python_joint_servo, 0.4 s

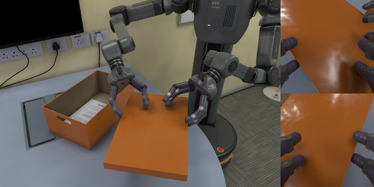R joints 39 72 -45 107 93 -40 83, 737 -299 196, 57 54 -62, 54 -82 -21, 84, tips 22 -52 176, 22 51 176, -22 52 176, -22 -52 176. L joints 22 9 -42 108 17 -61 110, 700 -125 196, 62 -57 -54, -57 -80 18, 99, tips 22 60 176, 22 -59 176, -22 -61 176, -22 60 176. Torso joints 615. Camera 1373 -75 716, -80 -24 -56, -29 96 0
right.servo_j([0.687, 1.264, -0.788, 1.870, 1.625, -0.701, 1.456])
right.gripper.move(0.084)
right.move_thumb(0.022, -0.052, 0.176)
right.move_index(0.022, 0.051, 0.176)
right.move_middle(-0.022, 0.052, 0.176)
right.move_ring(-0.022, -0.052, 0.176)
left.servo_j([0.387, 0.149, -0.727, 1.894, 0.292, -1.066, 1.914])
left.gripper.move(0.099)
left.move_thumb(0.022, 0.060, 0.176)
left.move_index(0.022, -0.059, 0.176)
left.move_middle(-0.022, -0.061, 0.176)
left.move_ring(-0.022, 0.060, 0.176)
torso.move(0.615)

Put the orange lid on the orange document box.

right.servo_j([0.617, 1.535, -0.727, 1.957, 1.897, -0.628, 1.348])
right.move_middle(-0.022, 0.039, 0.175)
right.move_ring(-0.022, -0.052, 0.175)
left.servo_j([0.449, 0.045, -0.817, 1.882, 0.271, -1.132, 1.943])
left.move_middle(-0.022, -0.048, 0.176)
